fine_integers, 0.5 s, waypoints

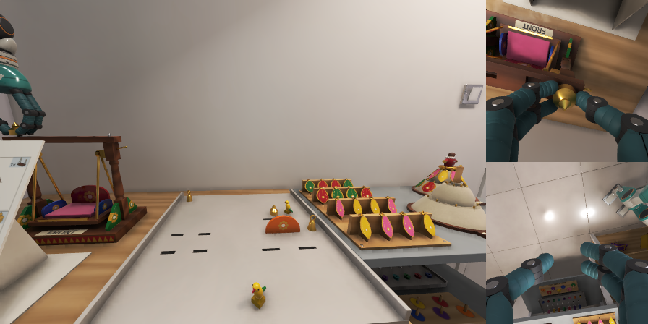R 363 -407 328, 1 1 -100, -65 76 0, 29, tips 0 -24 145, 12 23 146, -12 23 147. L 51 775 285, 0 0 -100, -87 49 0, 17, tips 0 17 144, 12 -18 146, -12 -17 146. Base. Head 46 11. Camera 173 67 285, 68 70 -20, 72 -70 0
36257,-40696,32786,-10792,29336,110,2936,0,-2366,14530,1151,2269,14634,-1152,2291,14673,5119,77504,28518,-15929,27064,-25,1749,0,1722,14443,1152,-1752,14599,-1151,-1720,14598,0,0,0,7985,2002

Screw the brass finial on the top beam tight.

36251,-40687,32742,-10792,29339,112,2979,0,-2386,14564,1151,2302,14643,-1152,2325,14682,5421,77557,28472,2039,31349,-75,153,0,-78,13643,1152,-252,13999,-1151,-153,14052,7,-3,0,7956,2002
